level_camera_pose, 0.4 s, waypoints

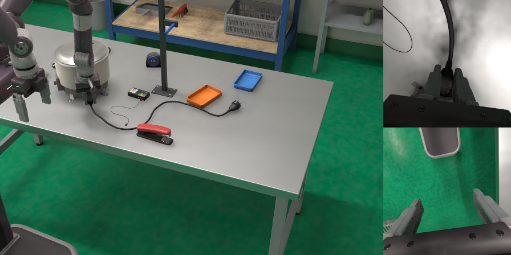R -477 898 1276, 0 100 0, 43 0 90, 94. L -417 1181 1736, -4 98 18, -96 1 -27, 25. Base. Camera 2028, 0 61 80, 100 0 0
R381724569500600500543500590094 L396795684496598518404501473025 B500500500

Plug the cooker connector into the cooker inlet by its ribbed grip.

R381725569500600500543500590094 L395796685496598519404501473000
